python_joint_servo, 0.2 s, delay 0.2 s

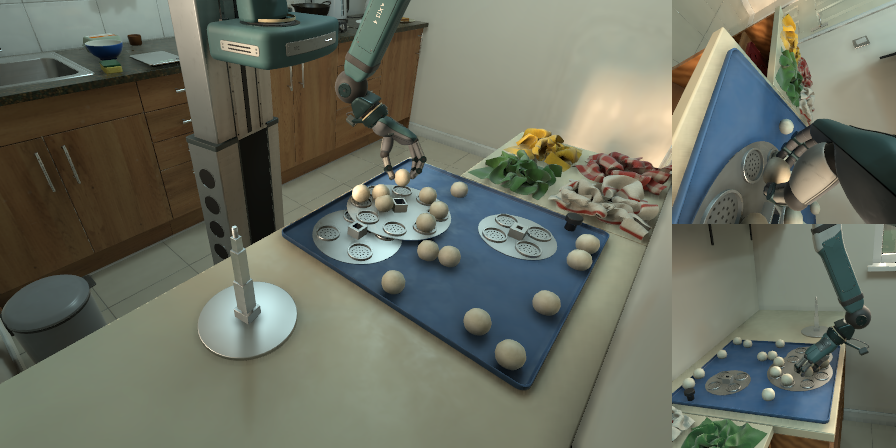R joints -4 62 140 -71 -44, 428 15 61, 34 -39 -85, 79 61 4, 33, tips 16 23 124, 22 71 125, 4 70 125. Torso joints 827. Base. Camera 701 -770 494, -40 70 -59, 85 52 3
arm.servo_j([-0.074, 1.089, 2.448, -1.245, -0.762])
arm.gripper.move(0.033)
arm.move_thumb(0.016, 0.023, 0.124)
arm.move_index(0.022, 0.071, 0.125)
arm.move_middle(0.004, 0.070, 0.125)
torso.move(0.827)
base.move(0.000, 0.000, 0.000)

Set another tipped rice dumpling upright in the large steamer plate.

arm.servo_j([-0.107, 1.181, 2.428, -1.396, -0.963])
arm.gripper.move(0.018)
arm.move_thumb(0.016, 0.026, 0.123)
arm.move_index(0.021, 0.069, 0.125)
